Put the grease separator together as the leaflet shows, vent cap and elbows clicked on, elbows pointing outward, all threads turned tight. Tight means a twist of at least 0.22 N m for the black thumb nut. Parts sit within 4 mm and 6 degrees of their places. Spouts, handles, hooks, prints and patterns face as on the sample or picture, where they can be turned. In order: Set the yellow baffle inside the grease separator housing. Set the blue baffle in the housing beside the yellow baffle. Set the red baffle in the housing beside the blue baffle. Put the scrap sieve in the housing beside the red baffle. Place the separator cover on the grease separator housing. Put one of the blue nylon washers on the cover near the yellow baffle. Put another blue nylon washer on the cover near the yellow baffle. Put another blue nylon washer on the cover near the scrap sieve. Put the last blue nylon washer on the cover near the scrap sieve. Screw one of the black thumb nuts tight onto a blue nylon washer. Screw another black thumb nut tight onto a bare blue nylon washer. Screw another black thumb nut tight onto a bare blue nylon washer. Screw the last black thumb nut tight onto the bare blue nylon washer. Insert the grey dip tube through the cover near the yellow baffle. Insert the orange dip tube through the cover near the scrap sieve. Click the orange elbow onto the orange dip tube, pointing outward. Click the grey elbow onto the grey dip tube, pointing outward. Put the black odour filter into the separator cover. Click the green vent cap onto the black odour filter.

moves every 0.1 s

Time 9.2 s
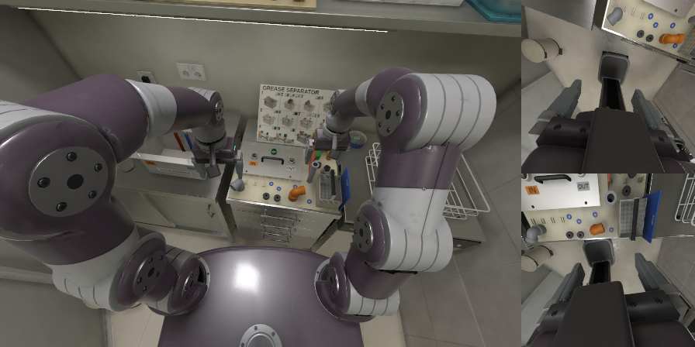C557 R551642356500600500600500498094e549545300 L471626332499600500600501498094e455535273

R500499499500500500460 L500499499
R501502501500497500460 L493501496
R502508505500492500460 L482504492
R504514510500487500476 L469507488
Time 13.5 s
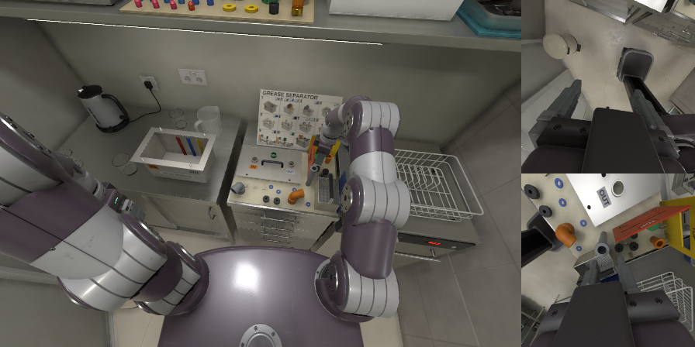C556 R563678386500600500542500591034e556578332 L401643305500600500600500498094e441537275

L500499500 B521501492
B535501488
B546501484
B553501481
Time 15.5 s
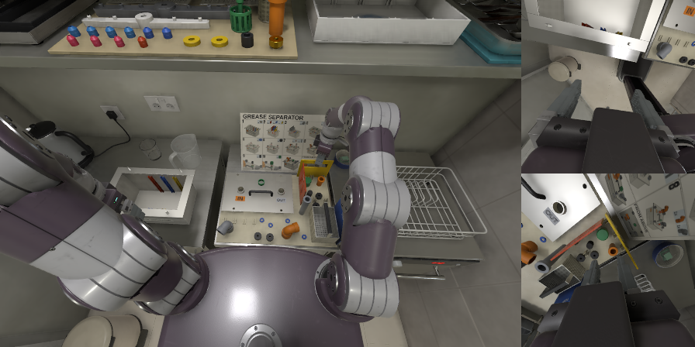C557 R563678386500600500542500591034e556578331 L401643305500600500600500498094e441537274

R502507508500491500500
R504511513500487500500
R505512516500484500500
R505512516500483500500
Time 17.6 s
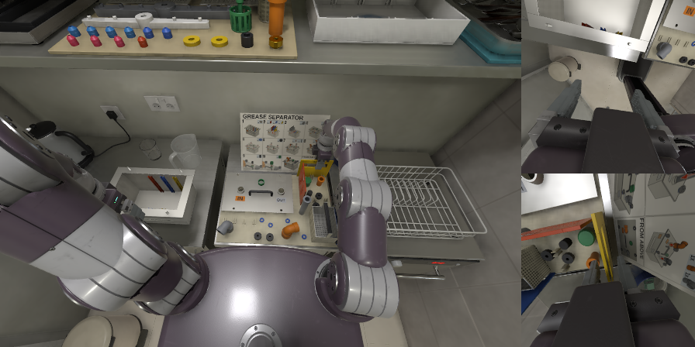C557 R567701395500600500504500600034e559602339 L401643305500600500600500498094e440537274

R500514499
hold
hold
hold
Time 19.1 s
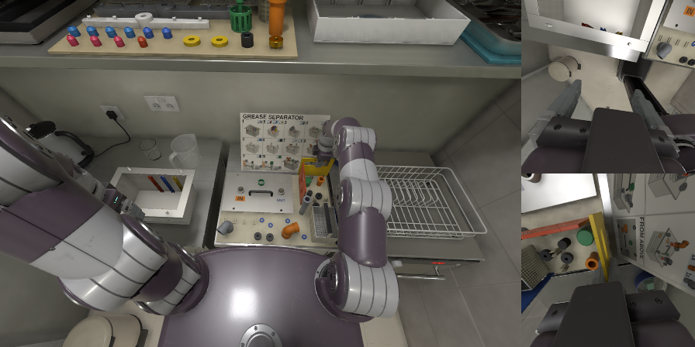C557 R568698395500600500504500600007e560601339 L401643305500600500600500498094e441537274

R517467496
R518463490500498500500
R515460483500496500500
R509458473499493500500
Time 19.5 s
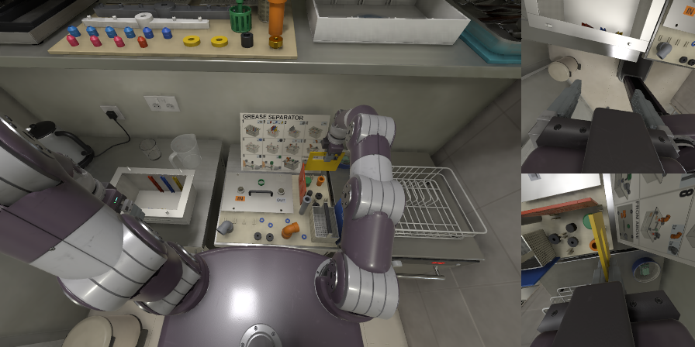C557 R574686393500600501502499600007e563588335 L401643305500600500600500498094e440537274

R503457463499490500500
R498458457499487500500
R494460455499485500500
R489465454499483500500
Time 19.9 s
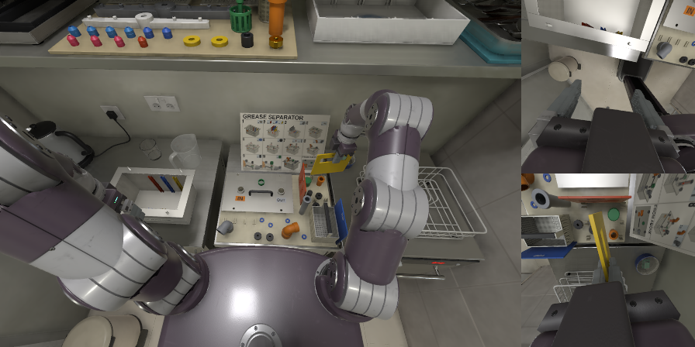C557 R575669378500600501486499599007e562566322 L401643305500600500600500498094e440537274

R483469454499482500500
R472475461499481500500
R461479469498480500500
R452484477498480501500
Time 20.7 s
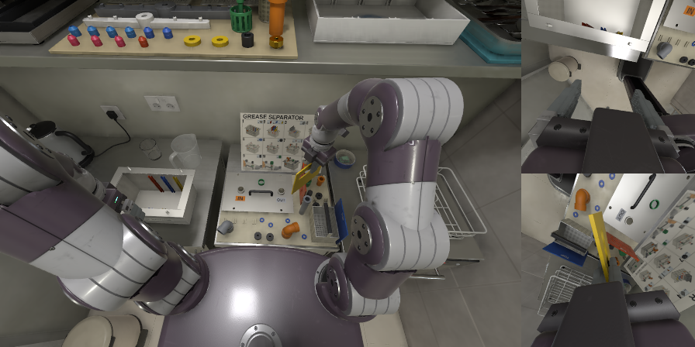C557 R544652355501600500436500577007e545548303 L401643305500600500600500498094e441537275

R443496496499480501500
R443497498500480501500
R445497499500480501500
R454497499500483501500
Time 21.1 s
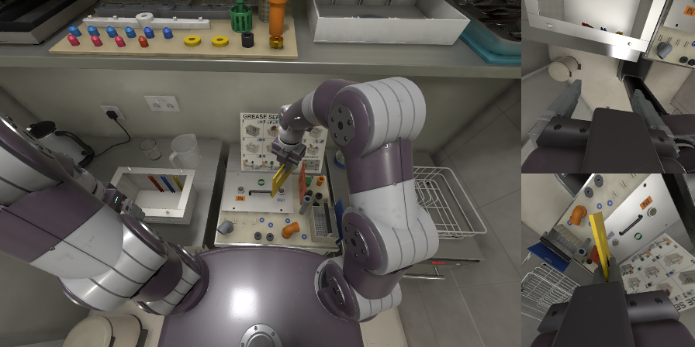C557 R521650354501600500417501556007e534549303 L401643305500600500600500498094e441537275

R465498499500488501500
R480499499500493501500
hold
hold
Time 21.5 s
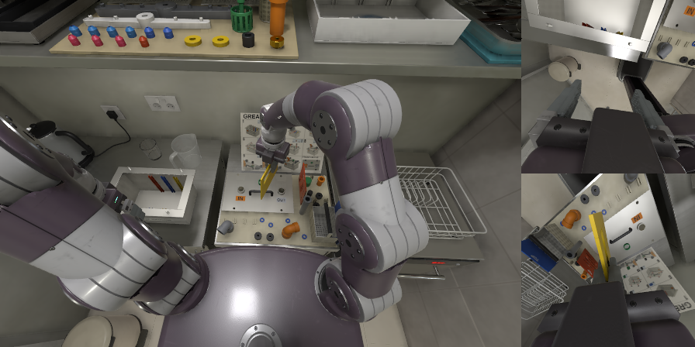C557 R509650354501600500409501542007e530551304 L401643305500600500600500498094e441537275

hold
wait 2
R501499499
hold
hold
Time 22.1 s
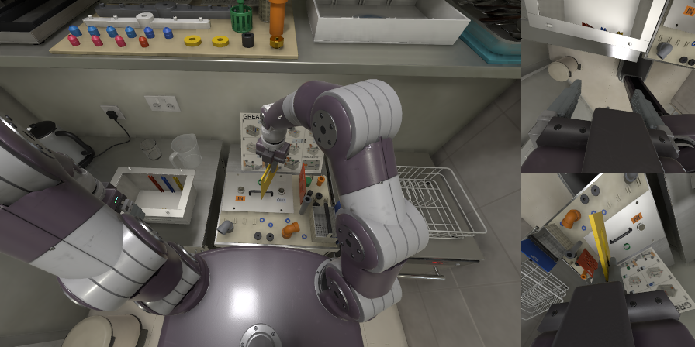C557 R509650354500600500409501542007e530551304 L401643305501600500600499498094e441537275

R502497499 L501497499
R501490498e500489500 L501490499e500491500
R501482498e500481501 L501482499e499482501
R501479499e500478501 L501479499e498478501
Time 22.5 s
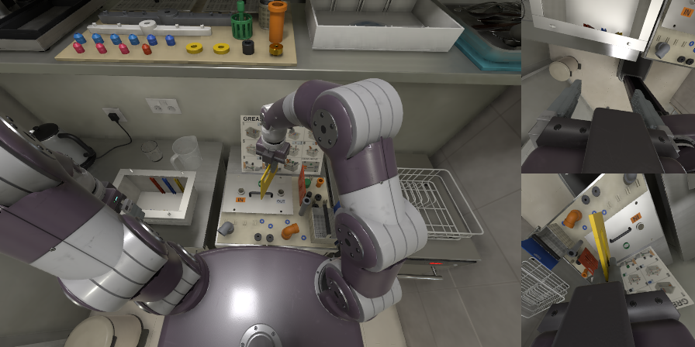C557 R509649354500600500409501542007e530550304 L401643305500600500600500498094e441537274

R501482499e500482501 L501482499e499482501
R501489499e500490500 L501489499e500490500
hold
hold
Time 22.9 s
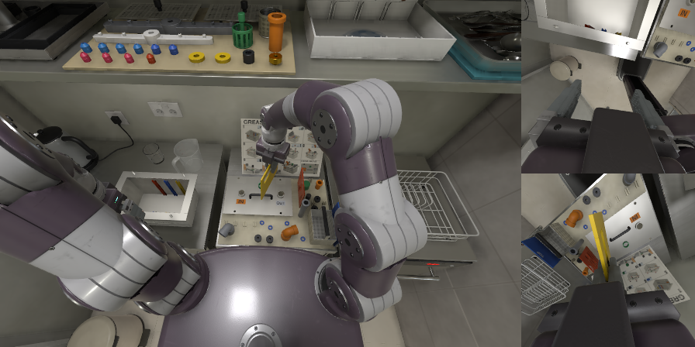C556 R509650354500600500409501542007e530550304 L401643305501600500600499498094e441537275

hold
hold
B500501500
B500507500
B499517500
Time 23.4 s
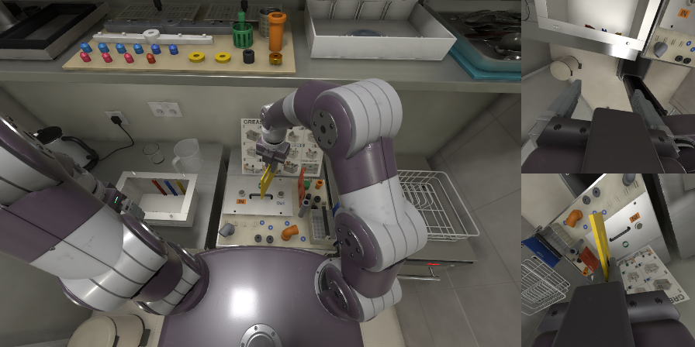C556 R509650354500600500409500542007e529550304 L401643305500600500600500498094e440537275

B498528500
B498538500
B497547500
B497555500
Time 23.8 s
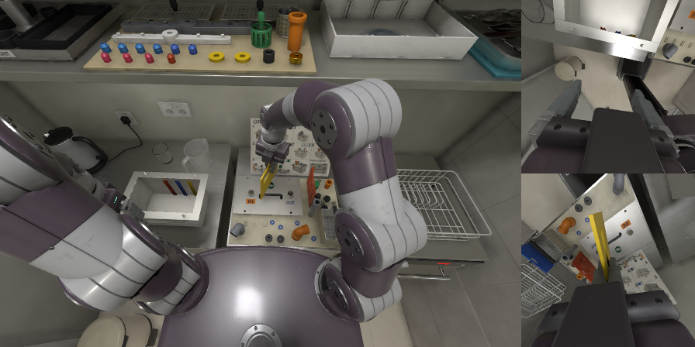C557 R508650354500600500409500542007e528550304 L400643305500600500600500498094e439537275

B496559500
B496562500
B496564500
B497563500
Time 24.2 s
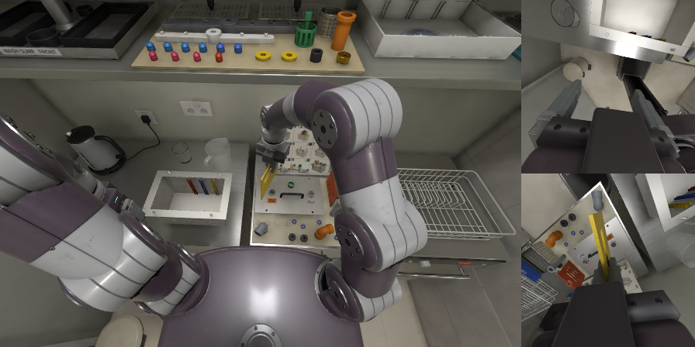C556 R509650354500600500409500542007e530550304 L401643305500600500600500498094e441537275

B497560500
B497556500
L503499499 B497549500
B497540500
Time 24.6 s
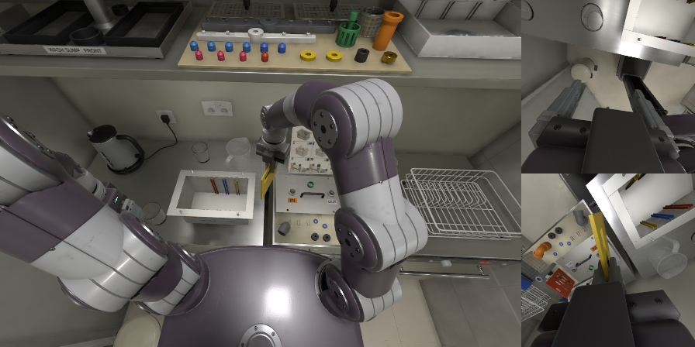C557 R509650354501600500409501542007e532550304 L402643305501600500600499498094e443537275

B498531500
B499521500
B500510500
hold
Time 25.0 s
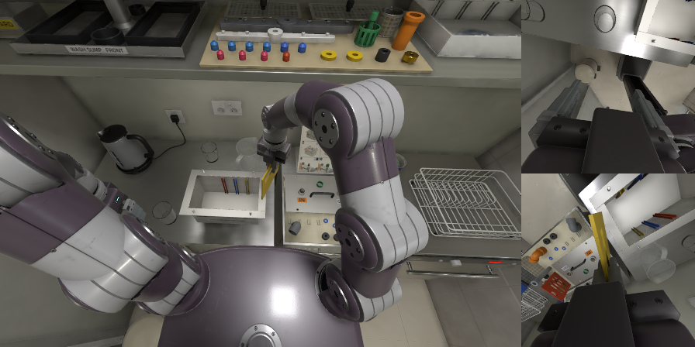C556 R510650354501600500409501542007e532550304 L402643305501600500600499498094e443537275

hold
hold
hold
hold
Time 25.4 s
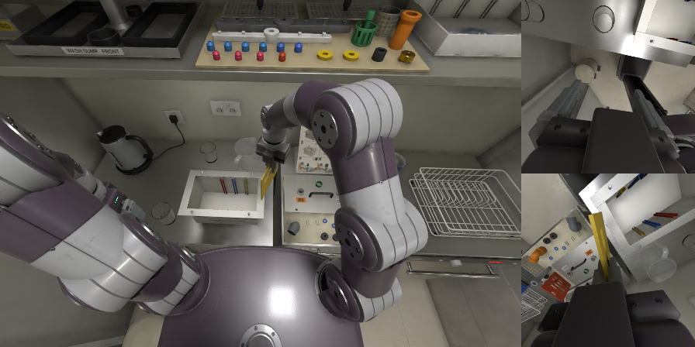C557 R508650354500600500409500542007e529550304 L401643305500600500600500498094e440537275

hold
hold
hold
hold
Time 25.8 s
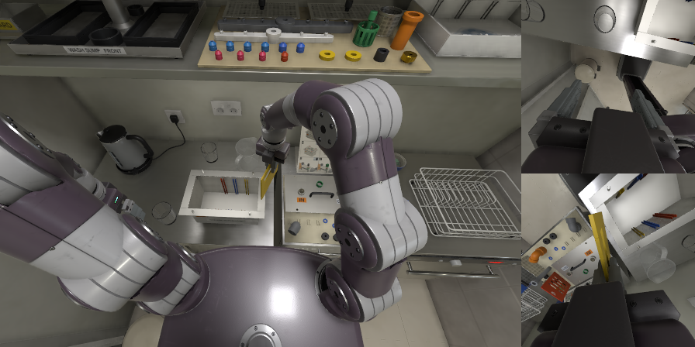C557 R509650354501600500409501542007e530550304 L401643305501600500600499498094e441537275

R490498498500495500500
R476497498500489500500
R465498497500485500500
R458501497500482501500
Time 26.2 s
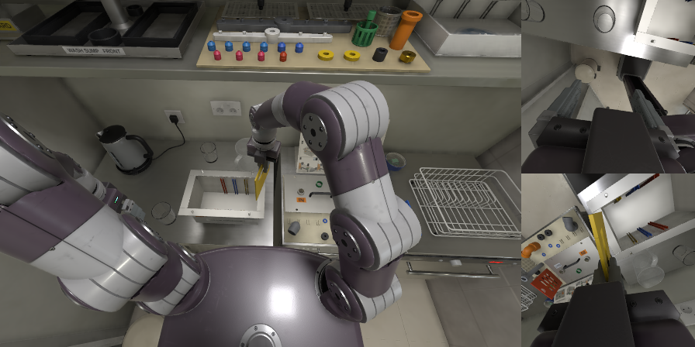C556 R500649354501600500405501530007e526552304 L401643305500600500600500498094e441537275

R457510496500481501500
R461519497500482501500
R474525498501488501500
R487526498501494501500
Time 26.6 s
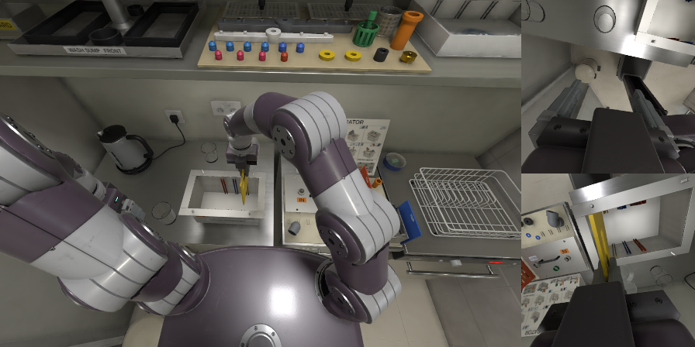C557 R484656353501600500400501507007e517558307 L401643305500600500600500498094e441537275

R497518498500497501500
R500506498500499501500
hold
hold
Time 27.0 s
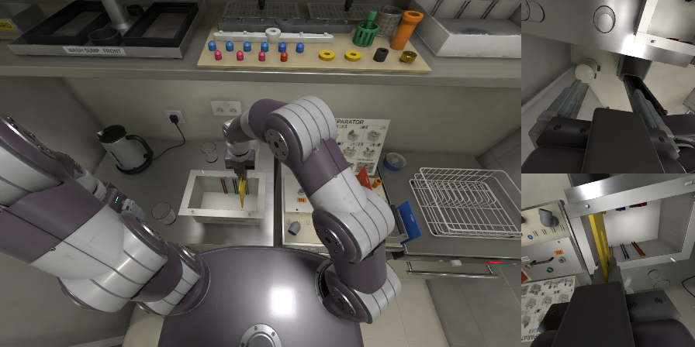C557 R483661353500600500400500504007e515561308 L401643305500600500600500498094e441537275

R501499499
hold
hold
hold
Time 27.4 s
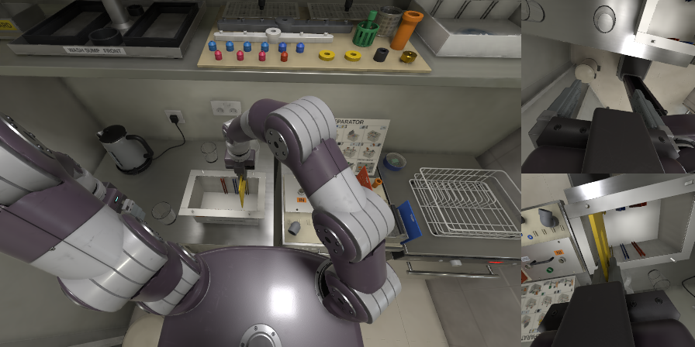C557 R483661353500600500400500504007e515561309 L401643305501600500600499498094e441537275

R501506500
R501513501
R501514501
R501510500
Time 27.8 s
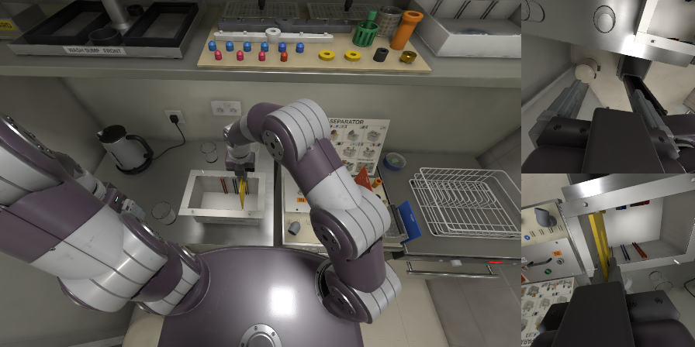C557 R483666354500600500400500504007e514563310 L401643305500600500600500498094e441537275

R501508499
R501507498
hold
hold
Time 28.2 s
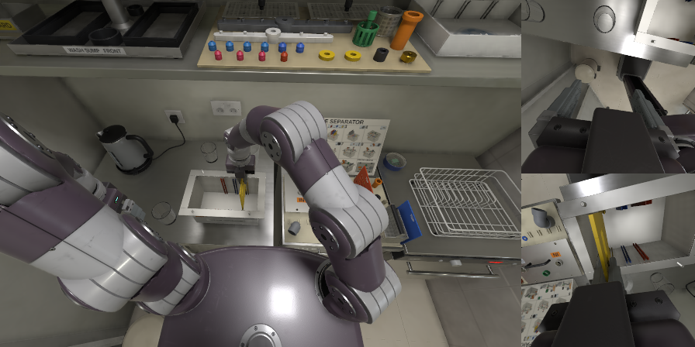C557 R483668353500600500400500504007e513565311 L401643305500600500600500498094e441537275

R501499499
hold
R501501499
R501510499
R501521499
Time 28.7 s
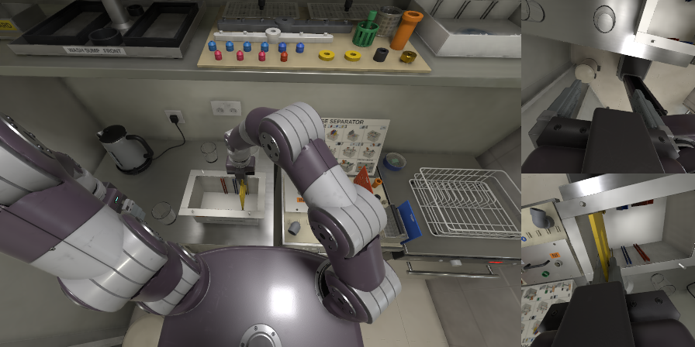C556 R482671354500600500400500504008e512566312 L401643305500600500600500498094e441537275

R501530499
R502534499
R502536499
R502537499501500500500
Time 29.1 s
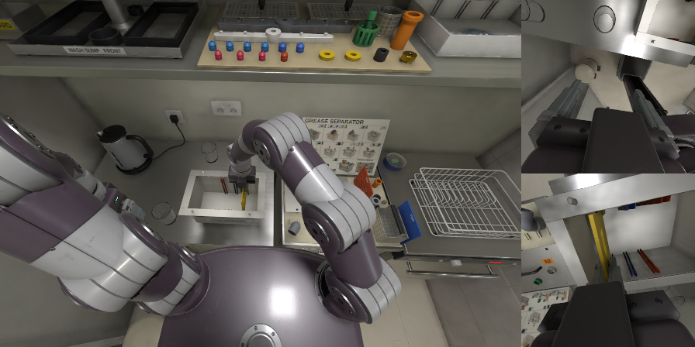C557 R483686354500600500400500504007e509575316 L401643305500600500600500498094e441537275

R502537498
R502535498
R502528499
R502522499
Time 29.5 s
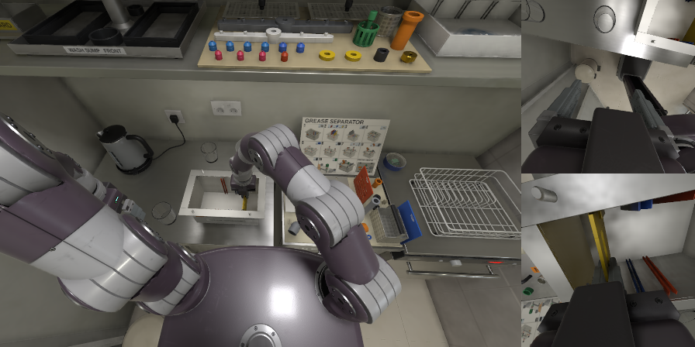C557 R483699354500600500400500504007e507585320 L401643305500600500600500498094e441537275

R502516498
R502512498
R502506499
hold
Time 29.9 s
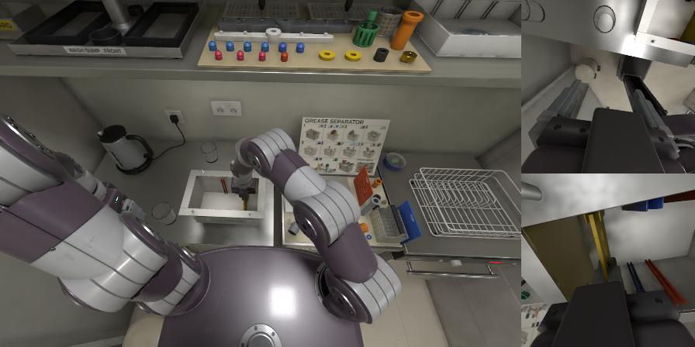C556 R483704354500600500400500504008e506589322 L401643305500600500600500498094e441537275

hold
hold
R502501499500500500521
hold
hold
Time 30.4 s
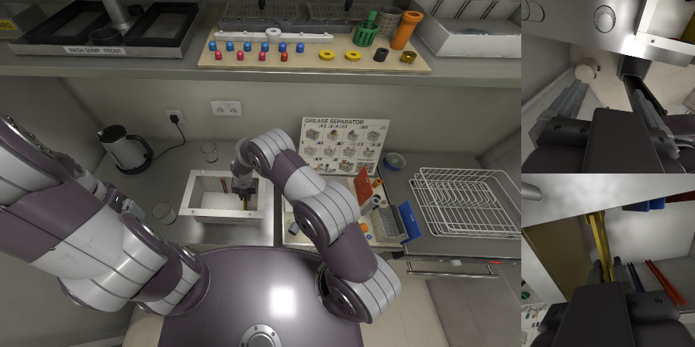C556 R483704354500600500400500504029e506590322 L401643305501600500600499498094e441537275

R501499499
hold
hold
hold
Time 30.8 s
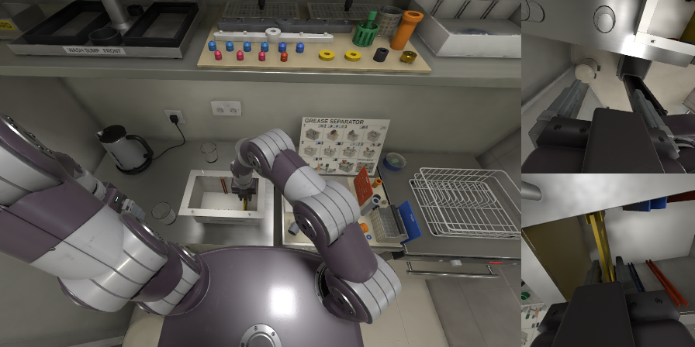C557 R483704353500600500400500504028e506590322 L401643305500600500600500498094e441537275

R501488499500500500505
R501476499
R501468500
R502465499
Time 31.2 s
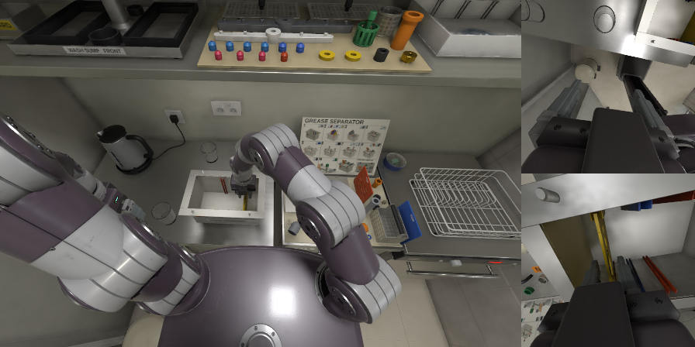C557 R483696353500600500400500504033e507583319 L401643305501600500600499498094e441537274

R509462498500504500500
R517463497500509500500
R527473495500514500500
R535484494499517500500
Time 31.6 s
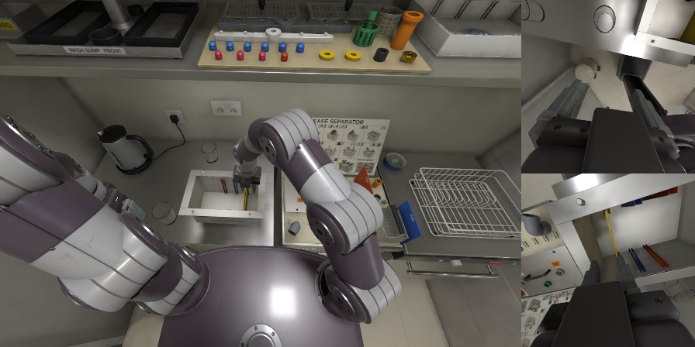C556 R489682353500600501401500515033e513571316 L401643305501600500600499498094e441537275

R538493494499519500500
R539497494499520499500
R538499494500520499500
R538499494500520499500
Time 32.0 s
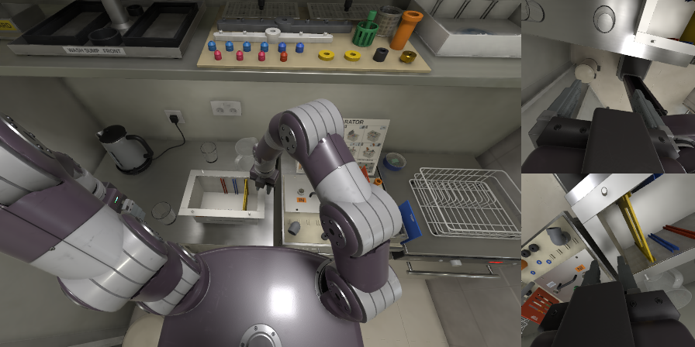C557 R504680351500600500409500542033e522566315 L401643305501600500600499498094e441537275

R538499493500519500500
R539499493500519500500
R539499493500520499500
R538499494500520499500
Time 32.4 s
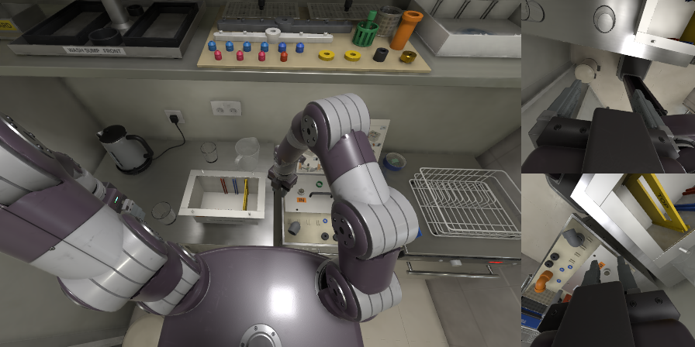C556 R520680348500600500425499566033e531563315 L401643305501600500600499498094e441537275

R538499494500519500500
R538499494500519500500
R538499494500519499500
R538499493499520499500
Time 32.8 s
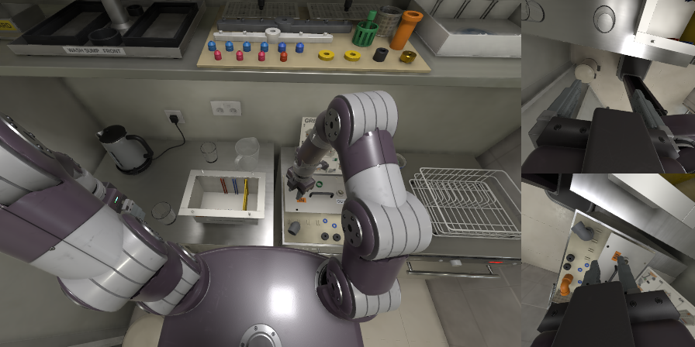C557 R533680347499600501443499582033e540561315 L401643305501600500600499498094e441537275

R538499494500520499500
R538499494500519499500
R538499494500519499500
R538499494500519500500
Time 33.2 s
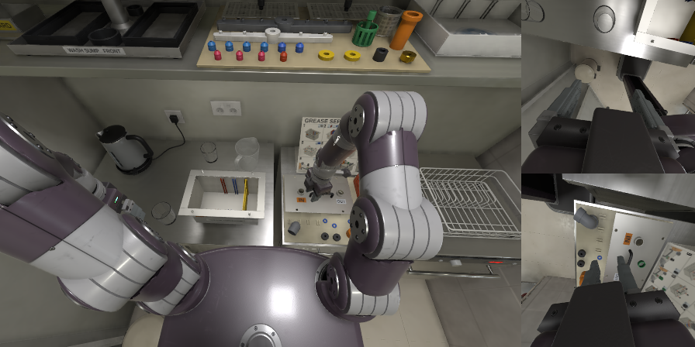C556 R549680344500600500468500595033e550560314 L401643305501600500600499498094e441537275

R538499494500519500500
R537500494500519499500
R537499494500520499500
R538499494499520499500
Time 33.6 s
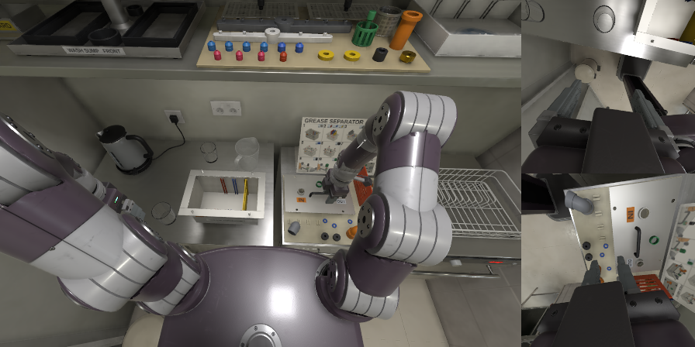C556 R566680342499600501500499600033e560560312 L401643305501600500600499498094e440537275

R538499494499520499500
R538499495500519499500
R538499495500519500500
R538499494500519500500
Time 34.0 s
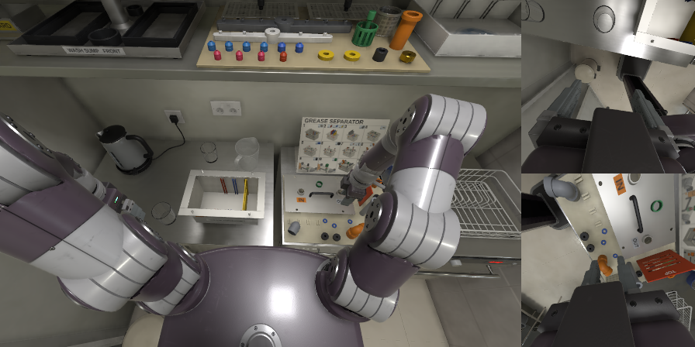C556 R580679340499600500525500597033e569561310 L401643305501600500600499498094e440537275

R538499494500519499500
R537499494500519499500
R537499495500520499500
R538499495500520499500
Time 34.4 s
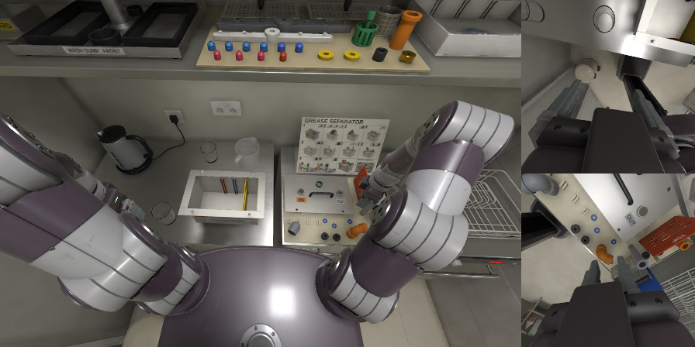C556 R598679338499600501554500584033e578562308 L401643305500600500600500498094e440537275

R537500495499519500500
R538499495500519500500
R538499495500519499500
R537499494500520499500
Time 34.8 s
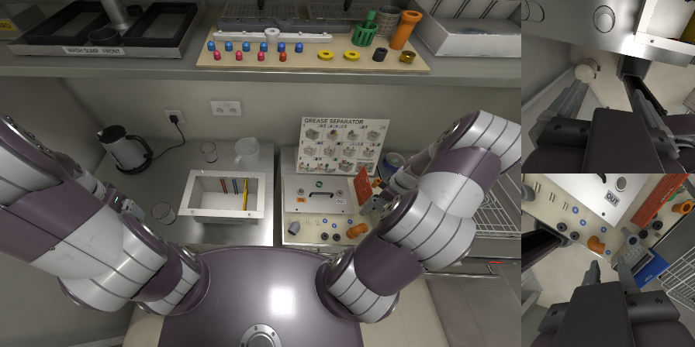C556 R613679335499600500575501566033e587565305 L401643305500600500600500498094e440537275

R537499494500520499500
R537499494500519499500
R537499495500519499500
R537499494499519500500
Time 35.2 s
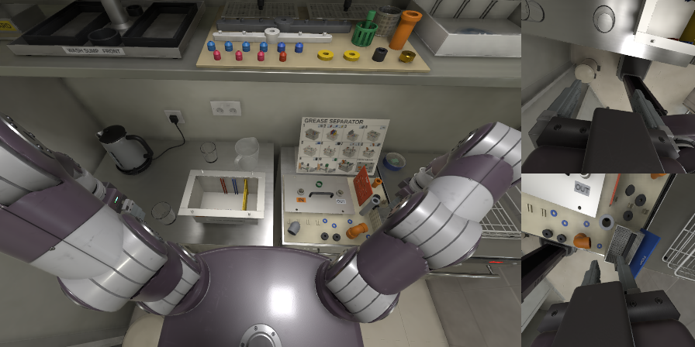C556 R629679333499600500591500542033e595570303 L401643305500600500600500498094e440537275

R536499494499519500500
R536500494500519499500
R537502495500519499500
R535506495500519499500
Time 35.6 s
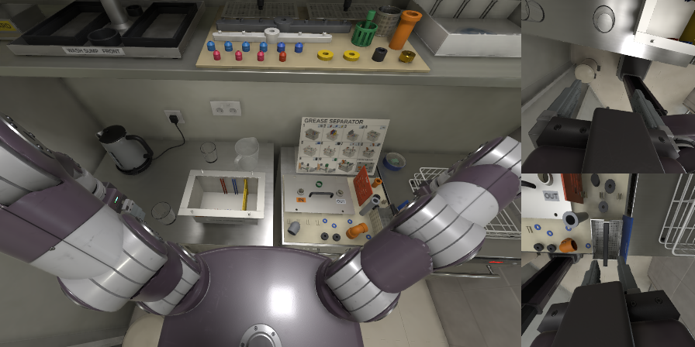C556 R645679331499600500599501515033e603576301 L401643305500600500600500498094e440537275

R530516495500516499500
R524527496500513499500
R513531497
R504528499501503499500
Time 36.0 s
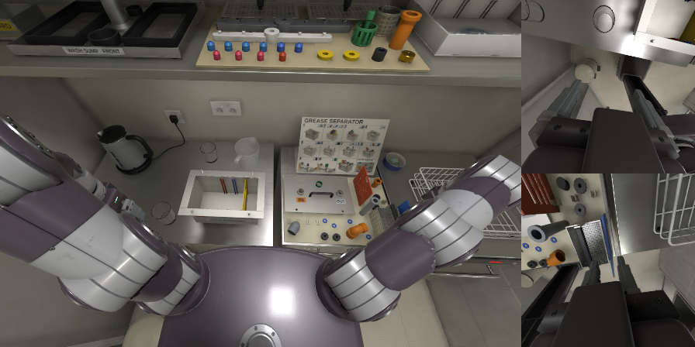C556 R655689330499600499600501496033e610588301 L401643305500600500600500498094e440537275

R499517500
R498506500
hold
R498498499500499500500
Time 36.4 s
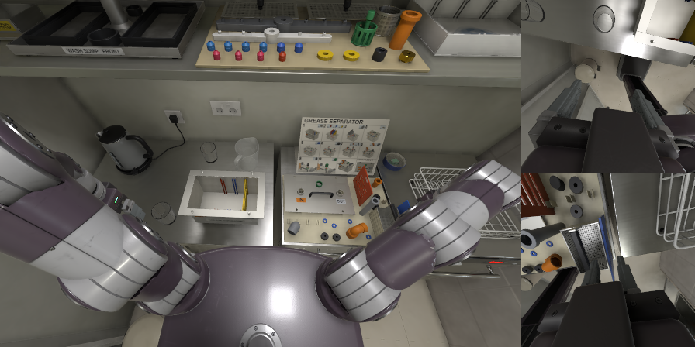C556 R655694330500600500600500495033e611591302 L401643305500600500600500498094e440537275

hold
hold
hold
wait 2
R498498500
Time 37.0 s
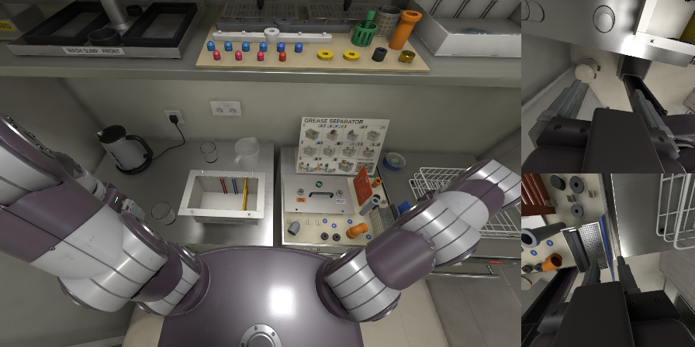C556 R655694330500600500600500496033e610591302 L401643305500600500600500498094e440537275

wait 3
R499499499
hold
hold
R500510495
R501522492
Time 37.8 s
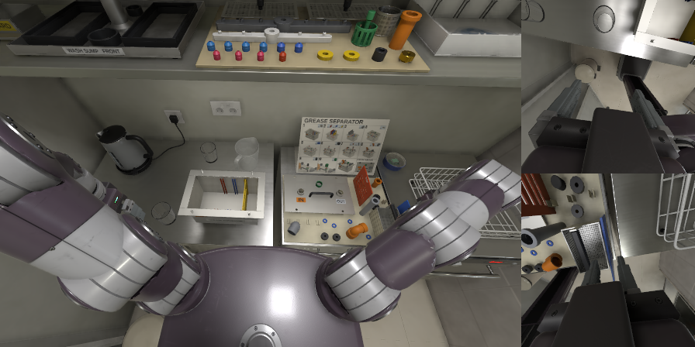C556 R655695329500600500600500496033e611592302 L401643305500600500600500498094e440537275

R500530493500501499500
R500530497
R499528499
R499524499500500500500
